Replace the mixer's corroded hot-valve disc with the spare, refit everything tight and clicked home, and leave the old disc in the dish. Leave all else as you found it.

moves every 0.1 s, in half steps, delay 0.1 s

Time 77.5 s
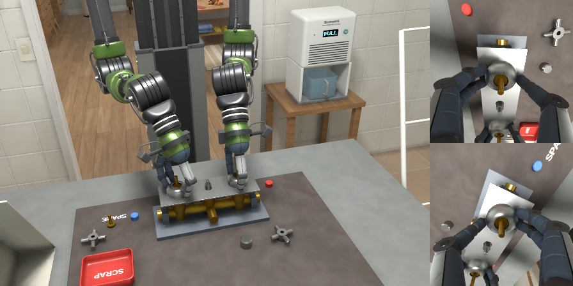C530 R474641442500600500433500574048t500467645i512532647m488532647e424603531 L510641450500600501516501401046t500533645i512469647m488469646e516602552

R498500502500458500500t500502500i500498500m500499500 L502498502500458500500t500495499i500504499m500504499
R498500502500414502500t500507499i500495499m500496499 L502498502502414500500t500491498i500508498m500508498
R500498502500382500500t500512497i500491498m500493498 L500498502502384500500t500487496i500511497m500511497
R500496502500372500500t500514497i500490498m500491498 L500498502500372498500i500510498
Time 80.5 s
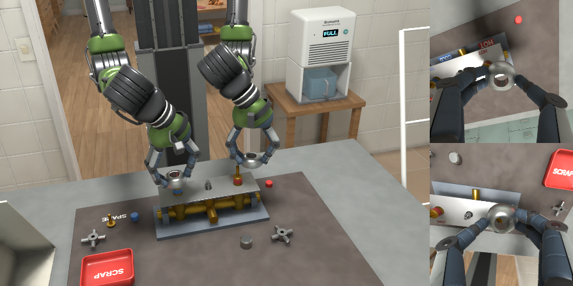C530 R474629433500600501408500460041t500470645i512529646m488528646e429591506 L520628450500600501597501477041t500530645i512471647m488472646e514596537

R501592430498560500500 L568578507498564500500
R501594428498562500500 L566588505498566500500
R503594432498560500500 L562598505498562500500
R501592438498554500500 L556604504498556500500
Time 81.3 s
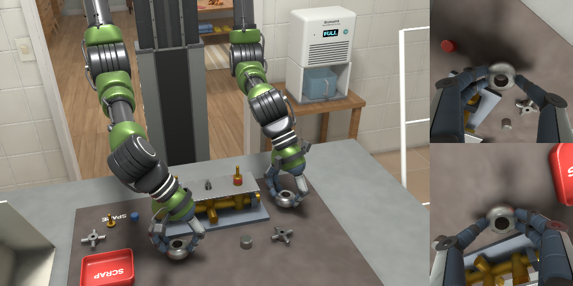C530 R475658412500600501402500518041t500470645i512529646m488528646e432581494 L540657451500600501564501423041t500530645i512471647m488472646e522602551

R498512504
hold
hold
hold
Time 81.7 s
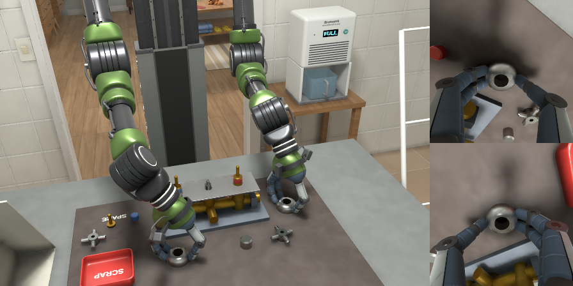C530 R475663411500600500402500522041t500470645i512529646m488528646e432580493 L541663451500600500561500421041t500530645i512471647m488472646e522602551

hold
Rt500506499i500494499m500495499 L500500502t500493499i500505499m500505499
Rt500499500i500499500m500499500 Lt500501500i500501500m500501500
Rt500498500i500501500m500502500 Lt500502500i500499500m500499500
Rt500498500i500503500m500503500 Lt500503500i500497500m500497500
Rt500497500i500504500m500504500 Lt500503500i500496500m500496500
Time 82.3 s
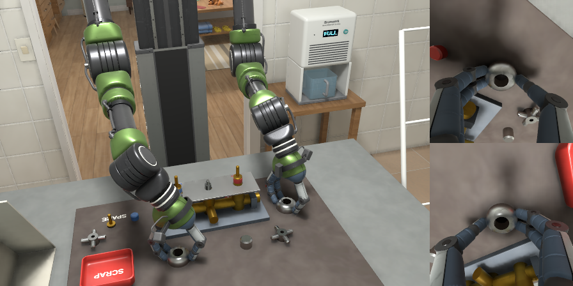C530 R475663411500600500402500521043t500469645i512530647m488529646e432580493 L541663451500600500561500421044t500531645i512470647m488471647e522602551

Rt500494500i500507500m500507500 Lt500506500i500493500m500492500
Ri500507500 Lt500505500i500492500m500494500
Ri500507500m500506500 Li500492500m500494500
Ri500505500m500503500 Li500494500m500497500
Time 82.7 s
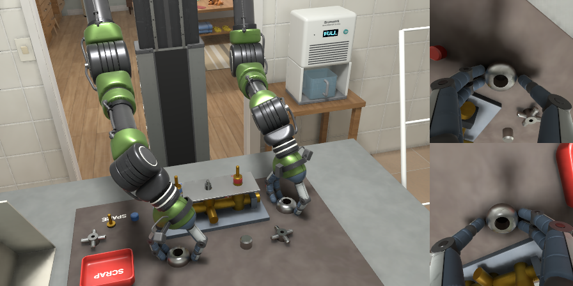C530 R475663411500600500402500521056t500463645i512536646m488535646e432580493 L541663451500600500561500421056t500537645i512464646m488464646e522602551

Ri500501500 Lm500499500
R500488502i500499500 L498488502t500508500i500489499m500492500
R500470502 L498472502t500517500i500484500m500484500
R496452506500502500500t500505500i500495500m500495500 L494444500500502500500t500519500i500483500m500481500
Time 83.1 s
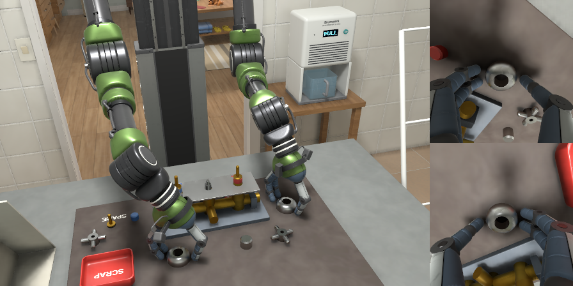C530 R475663411500600500402500521058t500462645i512538646m488537646e432580493 L541663451500600500561500421067t500541645i512456646m488460647e522602551

R485438513500504500500i500495500 L484416501500504500500t500514500i500489500
R469430525500510500500i500495500 L466396499500510500500
R448428540500518500500i500498500m500499500 L444388498500514500500
R432430553502526500500t500506499i500495499m500495499 L418400495500520500500
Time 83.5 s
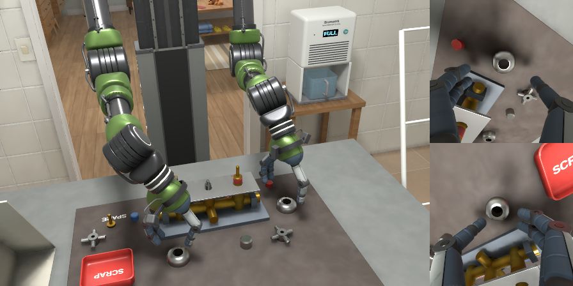C530 R473654412500600499403500524050t500466645i512534647m488533646e430585499 L539651451500600500559500419097t500558646i512443646m488444647e521602551

R420430559502530500500t500502500i500498500m500498500 L396420492502526500500
R413428563502532500500t500499500m500499500 L380448491502532500500
R413428565500532500500t500497501m500501501 L368470491502534500500
R415430563500532502500 L366482491502534502500
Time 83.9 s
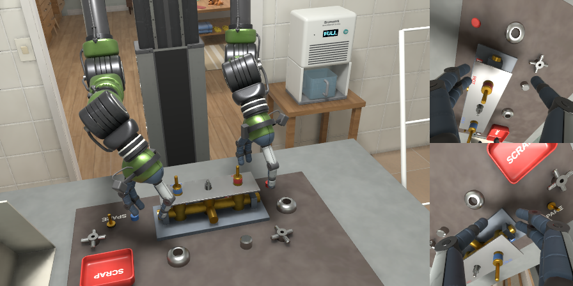C530 R458639423501600499409501542045t500468645i512531646m488531646e423595512 L519635449500600500544500410099t500558646i512442646m488443647e518601549

R419432561502530502500m500501500 L366488489502534502500
R430442551502526502500 L384492491500530502500
R446456540502520500500 L410494494500524502500
R467472525502512500500 L444494498500514502500
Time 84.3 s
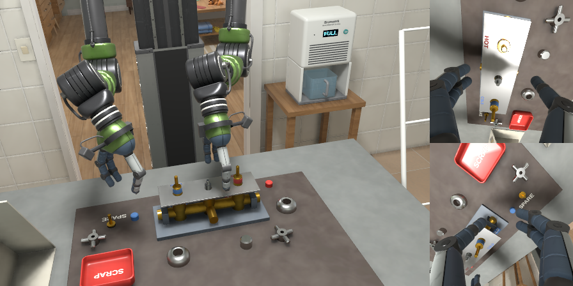C530 R445628433500600499418501557048t500467646i512531646m488532647e417601523 L497633447500600501526501403099t500558646i512442646m488443647e512600545

R485484513 L472496499
hold
hold
hold
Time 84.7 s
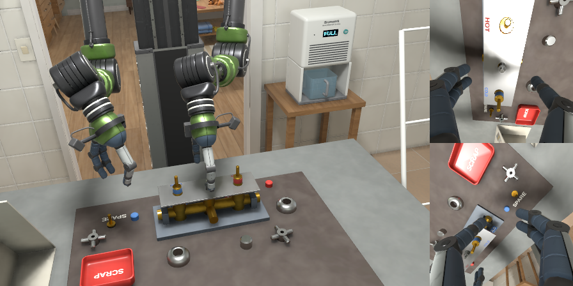C530 R442626435500600500420500560048t500467646i512531646m488532646e416602525 L491633446500600501521502402099t500558646i512442646m488443647e510599544

hold
R500498504 L504524504500502500500
L504548502
L506564502
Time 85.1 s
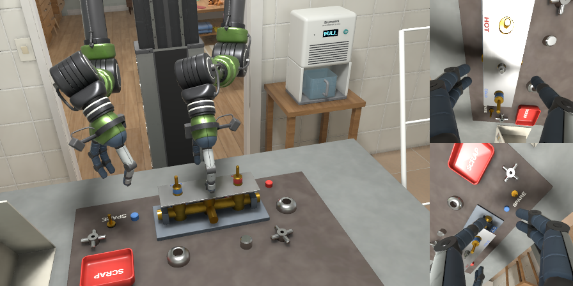C530 R441626435500600500420500560048t500467646i512531646m488532646e416601525 L492635446500600502521502402099t500558646i512442646m488443647e510599544

L504562502498500500500
L504554502
L502546504
L500534504
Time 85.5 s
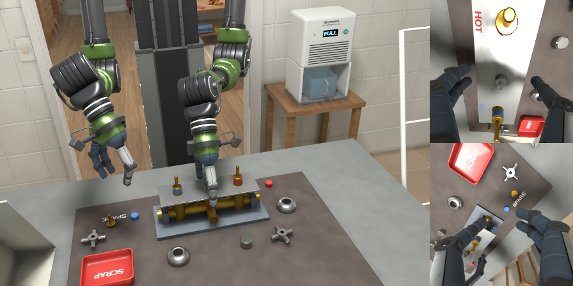C530 R442626435500600500420500560048t500467646i512531646m488532646e416602525 L492646446500600501521501402099t500558646i512442646m488443647e510600546

L500526504
L500514502
hold
hold
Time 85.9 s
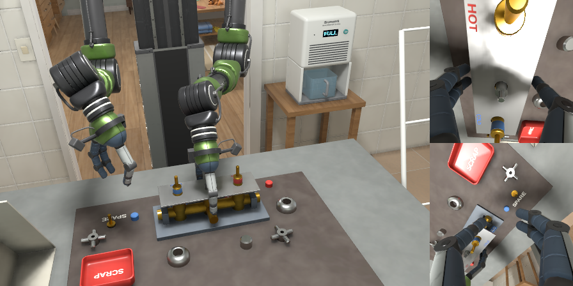C530 R441626435500600500420500560048t500467646i512531646m488532646e416602525 L492650446500600501521501402099t500558646i512442646m488443647e511600547

Lt500496500i500505500m500504500
Lt500488500i500513500m500512500
Lt500488500i500513500m500512500
Lt500488500i500513500m500512500
Lt500488500i500513500m500512500
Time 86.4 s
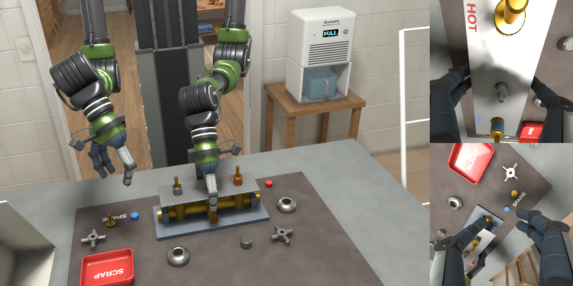C530 R441626435500600500420500560048t500467646i512531646m488532646e416602525 L492650446500600501521501402080t500549646i512452646m488452647e511600547

Lt500488500i500512500m500512500
Lt500492500i500511500m500512500
Lt500499500i500499500m500499500
Lt500496499i500501500m500499500
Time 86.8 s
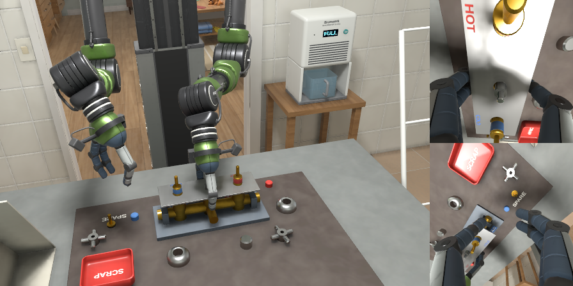C530 R442626435500600500420500560048t500467646i512531646m488532646e416602525 L492650446500600501521501402058t500539646i512464646m488464647e511600547

Lt500494499m500500499
Lt500490498i500506499m500506499
Lt500491499
Li500507499
Li500506500
hold
Li500505500
L500496504
L500488504
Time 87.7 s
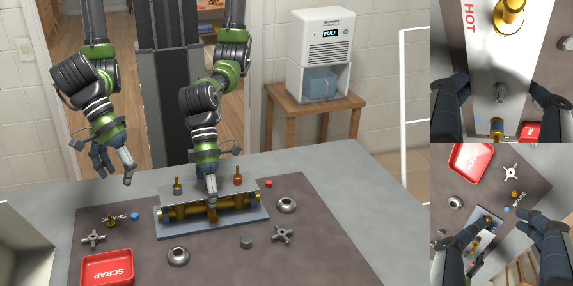C530 R442626435500600500420500560048t500467646i512531646m488532646e416602525 L492650446500600501521501402056t500538645i512465646m488465646e511600547

L500476504
L500460504
L500446504
L500428502
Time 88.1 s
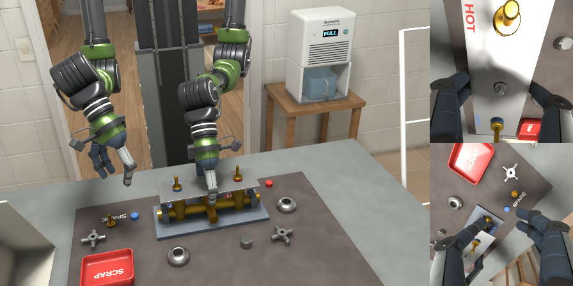C530 R442626435500600500420500560048t500467646i512531646m488532646e416602525 L492646446500600501521501402056t500538645i512465646m488465646e511600547

R504498504 L502418504
R516500507 L512424504
R536500509 L528442507500496500500
R565500517500500502500 L554464512500492500500
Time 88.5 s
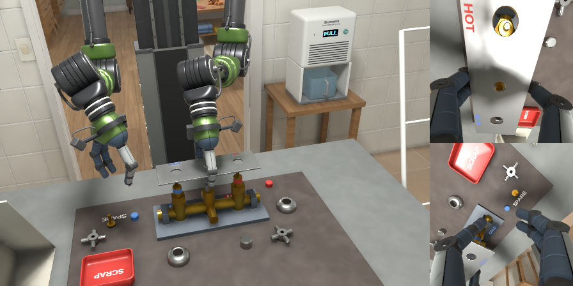C530 R443626435500600500420500560048t500467646i512531646m488532646e416602525 L493633447500600501521501402056t500538645i512465646m488465646e510600545

R589498522 L579482519500488500500
R607498526500498502500 L603494526502484500500
R617498529502498502500 L617500529500482500500
R621500529502498502500 L623500531500482500500
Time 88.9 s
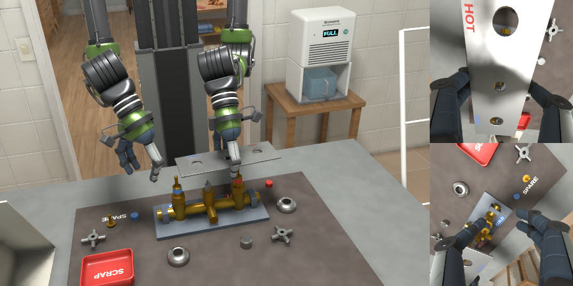C530 R458626439499600501420499560048t500467646i512531646m488532646e420601526 L507630449499600501528501404056t500538645i512465646m488465646e514601547

R621500529 L625502531500482500500
R619500529500498502500 L625500529500482498500
R619498529500498502500 L623500529500480498500
R619498529 L623500531500480498500
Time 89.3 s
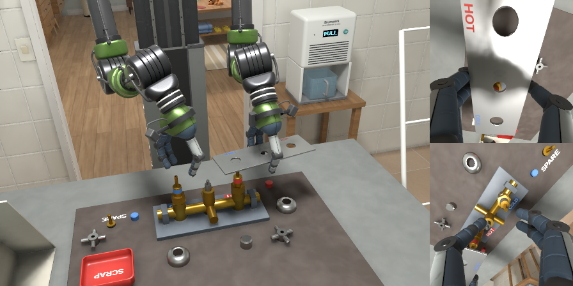C530 R480626443497600502419497559048t500467646i512531646m488532646e427600525 L529631454499600501539501408056t500538645i512465646m488465646e520603552

R619500529502498500500 L623502531500480498500
R613500529502498500500 L623500529500482498500
R603500526 L621500529500482498500
R581500521 L617500529502482498500
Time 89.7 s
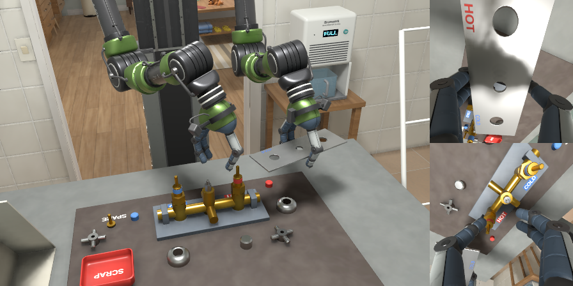C530 R498626447496600502419495558048t500467646i512531646m488532646e437597522 L549632459499600501548501412056t500538645i512465646m488465646e524603555

R557498516500500500500 L607500526500482500500
R530498509 L585498521500486498500
R510498506 L559498516500490498500
L532498511
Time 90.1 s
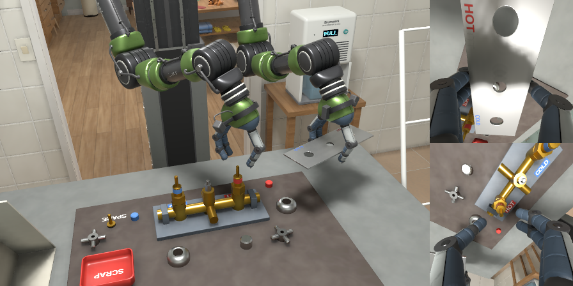C530 R511626450495600503419495558048t500467646i512531646m488532646e443594521 L569632463499600501557501418056t500538645i512465646m488465646e529603554

hold
hold
hold
hold
hold
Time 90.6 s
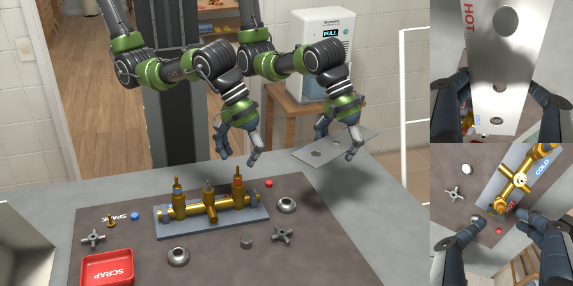C530 R511626450496600503418495558048t500467646i512531646m488532646e443594521 L573632464500600501559501419056t500538645i512465646m488465646e530602554

hold
R496498500 L494496500
hold
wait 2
L498496502
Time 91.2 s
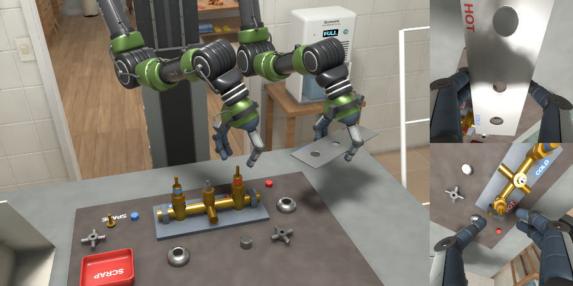C530 R511626450496600503418495558048t500467646i512531646m488532646e443594521 L573632464500600501559501419056t500538645i512465646m488465646e530602554

hold
R498502504
R496528504
R496558506500502500500
R496574504
R496576504500502500500
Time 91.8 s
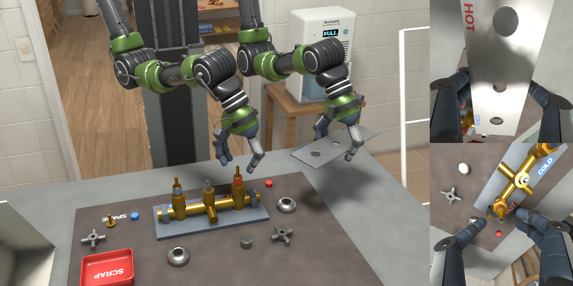C530 R511633450496600503419495558048t500467646i512531646m488532646e442595522 L573632464500600501559501419056t500538645i512465646m488465646e530602554

R498566502
R498556502
R498544502
R496532502
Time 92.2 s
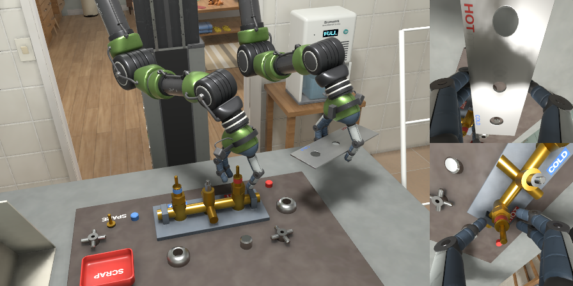C530 R510643451495600503419494559048t500467646i512531646m488532646e441596523 L573632464500600501559501419056t500538645i512465646m488465646e530602554

R496518504
hold
hold
R498500502t500505500i500496500m500496500
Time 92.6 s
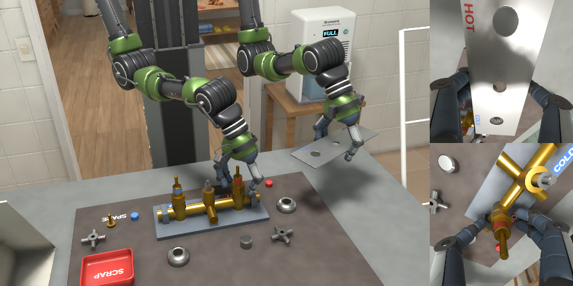C530 R510648451496600503419495559048t500467646i512531646m488532646e440596524 L573632464500600501559501419056t500538645i512465646m488465646e530602554

Rt500512500i500488500m500488500
Rt500512500i500488500
Rt500502500i500499500m500499500
Rt500505498i500498499m500498499
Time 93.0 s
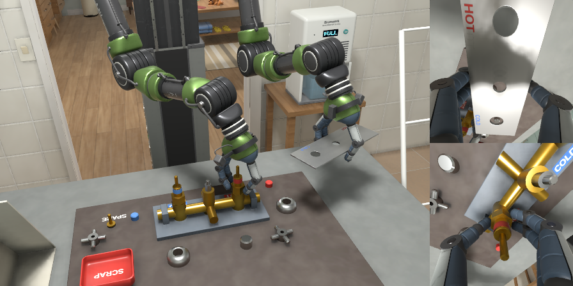C530 R510648451496600503419495559031t500475646i512523647m488524647e440596524 L573632464500600501559501419056t500538645i512465646m488465646e530602554

Rt500509496i500495498m500495498
Rt500512496i500491498m500491498
Rm500493498
Rt500511497i500492498
Rt500511497m500494499
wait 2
R498496504500456500500t500520492i500486495m500488495
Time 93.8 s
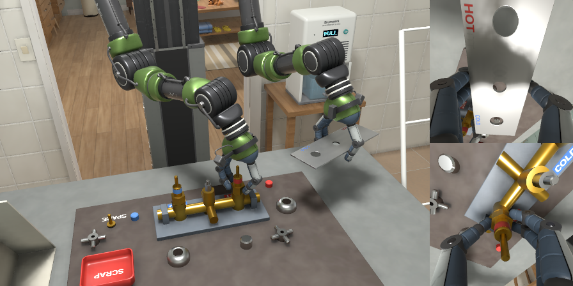C530 R510648451496600503419495559026t500478645i512521646m488520646e440596524 L573632464500600501559501419056t500538645i512465646m488465646e530602554

R498496504500410500500t500531485i500477491m500479491
R498496504502376500500t500534482i500475490m500477490
R498496508502366498500t500535482i500478491m500476490
R498496508502362498500t500534482
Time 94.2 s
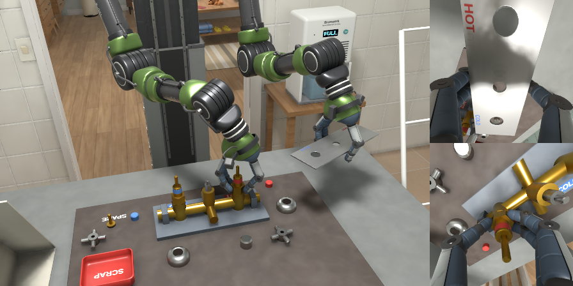C530 R510648450494600501405494531023t500478644i512518645m488519645e441595520 L573633464500600501559501419056t500538645i512465646m488465646e530603554

R496496508502362498500
R496496508502362498500
R496496506502364498500
R496496506502364498500
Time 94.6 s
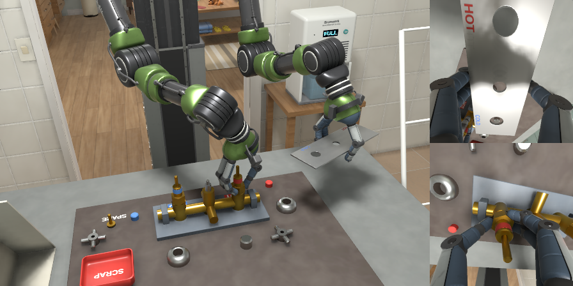C530 R511648450495600496418493443022t500479644i512518645m488519645e446588511 L573632464500600501559501419056t500538645i512465646m488465646e530603554

R494496506504372500500t500526488i500483493m500481492
R494496506504404500500t500509497i500494498m500493498
R496496504504444500500t500499500i500501500m500501500
R496496504502474500500t500498500i500502500m500502500
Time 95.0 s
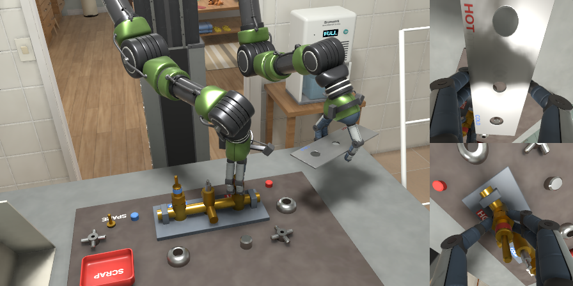C530 R511648451499600494480494402023t500479644i512518645m488520645e453579504 L573632464500600501559501419056t500538645i512465646m488465646e530603554

R496496504t500497500i500503500m500503500
Rt500496500i500503500m500503500
Rt500493500i500508500m500506500
Rt500495501i500509501m500505501
